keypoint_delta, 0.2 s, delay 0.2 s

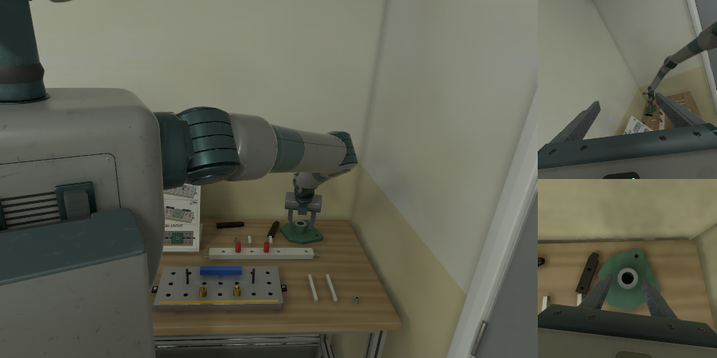R 165 755 1287, 5 90 43, 99 0 -11, 68. L -595 190 924, 87 7 50, 44 35 -83, 128. Base. Camera 805, 2 41 91, 100 -6 0

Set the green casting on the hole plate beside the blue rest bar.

R501517508501501501501500501 L500500500500500500500500500 B500500500
